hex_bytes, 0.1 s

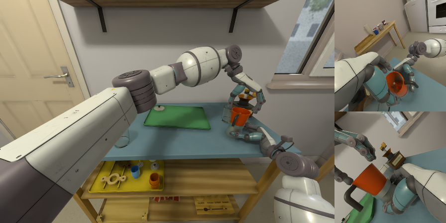R 382 383 502, -70 20 69, 70 -1 71, 66, tips 22 13 153, 34 96 155, 9 101 155. L 375 249 508, -1 100 -1, -94 0 34, 89, tips 22 -3 153, 33 -113 155, 9 -113 155. Camera 1303, 0 47 88, 100 0 0

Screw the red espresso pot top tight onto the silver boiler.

8007FF8008008008009368008008008008008008008008008047F67EA8117FB60B3F2800800800800800800800800800
